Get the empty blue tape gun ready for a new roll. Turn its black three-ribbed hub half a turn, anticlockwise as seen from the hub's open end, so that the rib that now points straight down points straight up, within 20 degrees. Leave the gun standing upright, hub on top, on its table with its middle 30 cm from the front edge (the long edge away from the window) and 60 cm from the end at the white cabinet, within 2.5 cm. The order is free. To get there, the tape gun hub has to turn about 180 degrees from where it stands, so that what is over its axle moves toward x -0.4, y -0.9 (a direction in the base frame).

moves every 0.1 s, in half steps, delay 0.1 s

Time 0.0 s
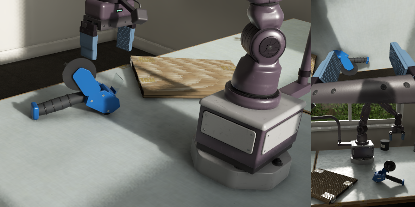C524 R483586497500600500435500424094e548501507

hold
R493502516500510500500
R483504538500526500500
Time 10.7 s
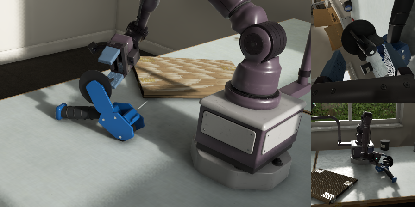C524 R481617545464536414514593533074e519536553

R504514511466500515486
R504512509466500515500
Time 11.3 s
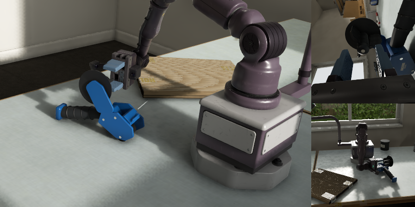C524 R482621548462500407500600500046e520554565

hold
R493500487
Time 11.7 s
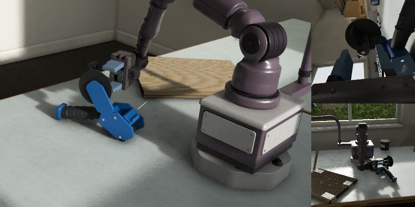C524 R481621546462500408499600500046e520554564

R492502481
R496500491
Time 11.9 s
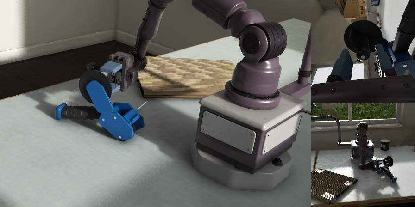C524 R480621544462500408499600500046e519553563

hold
hold
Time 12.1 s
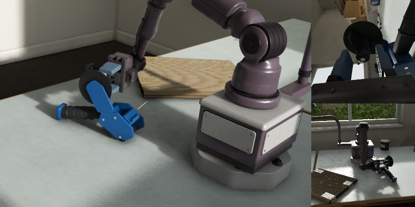C524 R480621543462500408499600500046e518553563

R500500500500500498460
R500500500500500498460
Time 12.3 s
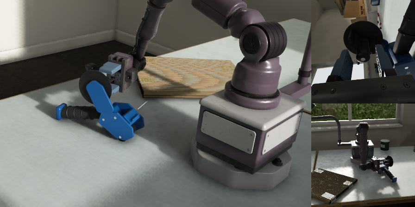C524 R480621543462500408500600500046e519553563

R500500500500500500460
hold
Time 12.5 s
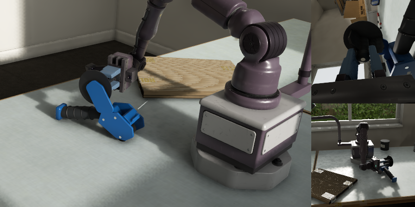C524 R480621543462500408500600500024e518553563

hold
hold
R500500500516500539500
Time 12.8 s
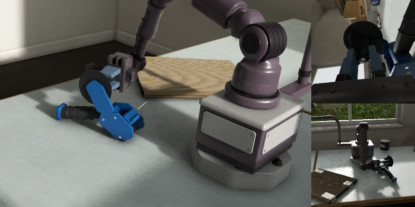C524 R480621543462500408500600500024e519553563

R500500500535500581500
R500500500540500594500
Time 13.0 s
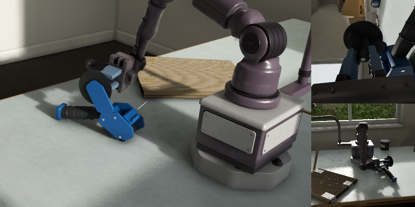C524 R480621543462500407479597509024e519553563

R500500502540500594500
R500500502538500594500
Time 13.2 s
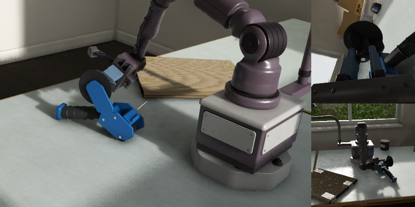C524 R480621543462500408446581522024e521553565

R500500500538500594500
R500500500540500596500
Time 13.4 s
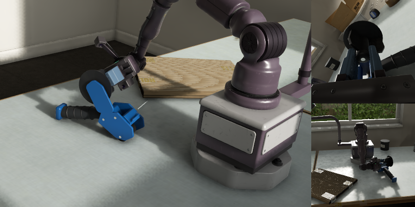C524 R480621543462500408422553532024e523553567

R500500500540500596500
R500500500538500594500
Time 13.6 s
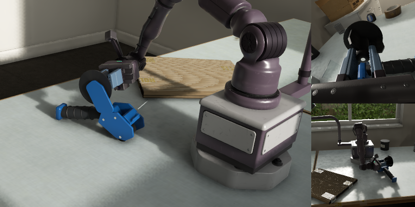C524 R480621543462500408409516538024e526553569

R500500500538500594500
R500500500540500594500
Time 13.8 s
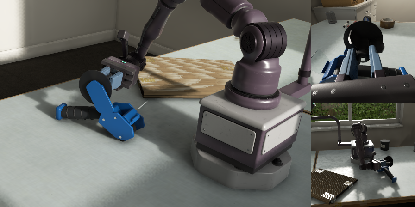C524 R480621543462500408410477537024e528554571

R500500500540500594500e517504513
R500500500540500594500
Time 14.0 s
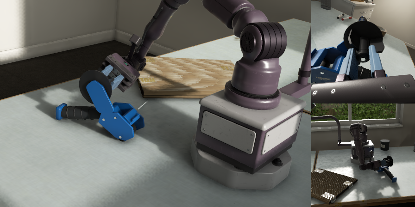C524 R479621543462500408425442531024e531555572

R500500500540500594500
R500500500540500594500
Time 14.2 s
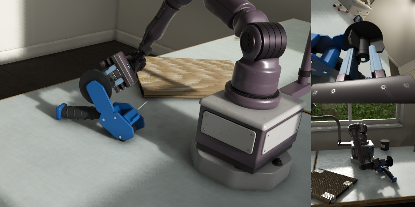C524 R479621543462500408451415520024e532555574

R500500500537500588500
R500500500522500555500
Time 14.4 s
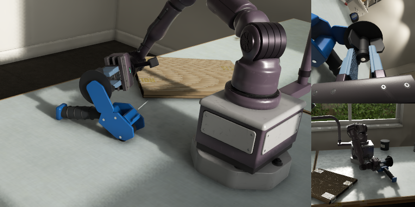C524 R479621543462500408484402506024e535557576

R500500500508500519500
hold
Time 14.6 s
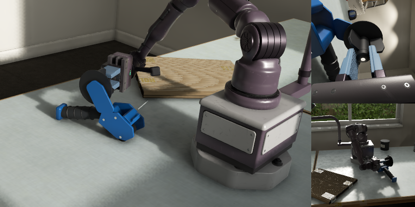C524 R480621543462500408500400500024e537558577

hold
R500500500500500500522
hold
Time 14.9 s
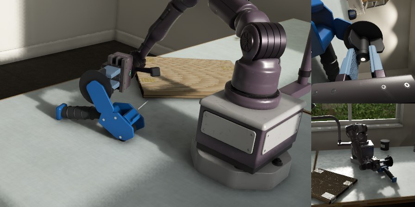C524 R479621543462500408500400500024e537558577

hold
hold
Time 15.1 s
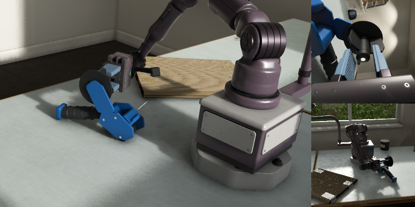C524 R479621543462500408500400500046e537558577

R503500504
R509500523
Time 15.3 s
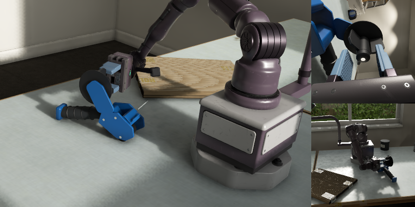C524 R479621543462500408500400500046e537558577

R517498543500500500529
R527492562
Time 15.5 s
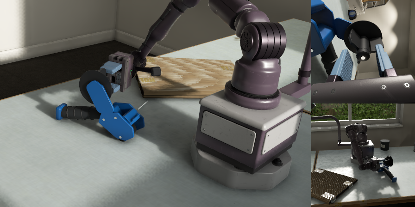C524 R480621545462500408500400500046e538558577

R532484575500500500540
R528474568500500500521
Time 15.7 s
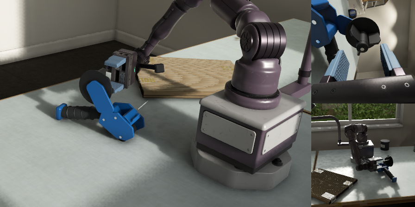C524 R483620552462500408500400500073e540558578

R521470551
R512482528
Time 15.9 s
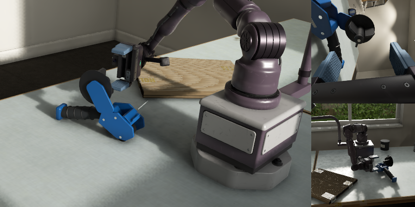C524 R486617560462500408500400500094e543557579

R504494509
hold
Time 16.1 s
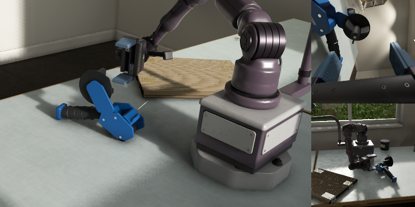C524 R488615563462500408500400500094e544557579

hold
hold
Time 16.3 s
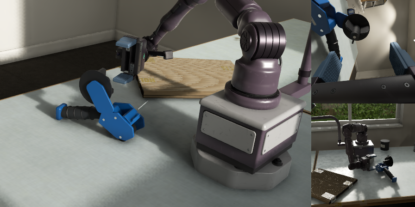C524 R488615564462500408500400500094e545557579

hold
hold
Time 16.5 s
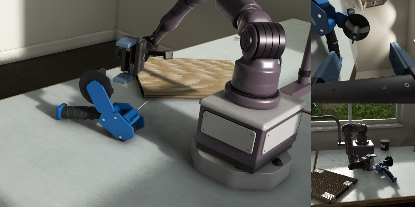C524 R488615564462500408500400500094e545557579

hold
hold
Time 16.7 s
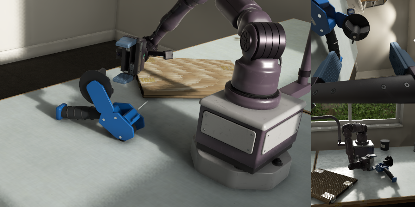C524 R488615563462500408500400500094e544557579

hold
hold
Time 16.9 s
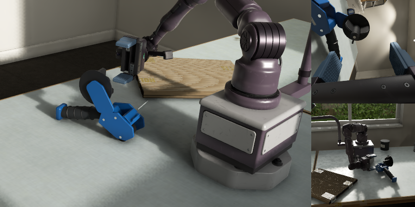C524 R488615563462500408500400500094e544557579

done
